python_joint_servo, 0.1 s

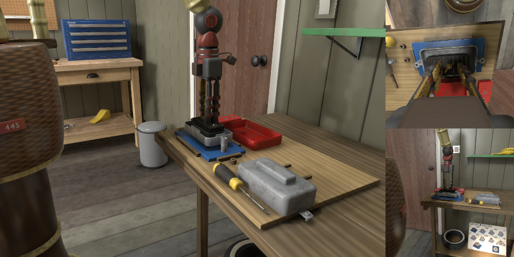R joints -51 37 39 72 1 32 164, 418 488 113, 0 0 -100, -92 38 0, 42. Torso joints 396. Base. Camera 956 -169 377, -63 69 -34, 74 67 0
arm.servo_j([-0.897, 0.643, 0.673, 1.265, 0.010, 0.553, 2.854])
arm.gripper.move(0.042)
torso.move(0.396)
base.move(0.000, 0.000, 0.000)

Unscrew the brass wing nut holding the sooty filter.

arm.servo_j([-0.897, 0.644, 0.672, 1.264, 0.010, 0.554, 2.915])
